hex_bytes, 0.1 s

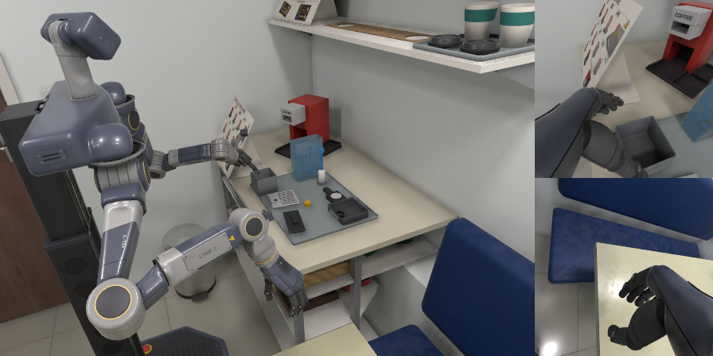R -30 713 672, -25 97 3, 94 25 -25, 44, tips 15 17 124, 21 76 126, 4 77 125, -12 77 122, -27 79 109. L -124 700 1386, 59 78 22, 34 0 -94, 96, tips 15 12 123, 21 -106 124, 4 -106 125, -13 -107 122, -28 -104 102. Base. Camera 827, -4 48 88, 100 9 0

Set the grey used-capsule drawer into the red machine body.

8008008008008008008908008008008008008008008008008008008008008008007ED80683D800800800000800800800800800800800800800800800800800800800800800800
